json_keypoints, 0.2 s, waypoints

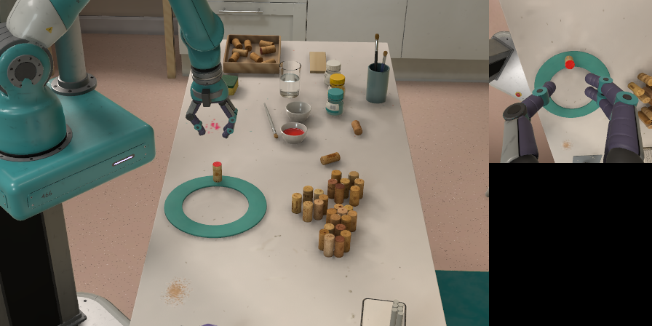R 130 364 133, -1 11 -99, 74 67 6, 35, tips 0 -25 123, 10 24 123, -10 24 123. Camera 1234 -532 1000, -62 55 -56, 67 75 -1
{"arm": {"points": [131.9, 351.7, 252.3, 110.1, 346.1, 131.3, 150.8, 382.6, 134.7], "thumb": [0.0, -25.2, 122.6], "index": [9.7, 23.8, 123.3], "middle": [-9.7, 24.1, 123.4]}}

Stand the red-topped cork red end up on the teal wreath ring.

{"done": true}
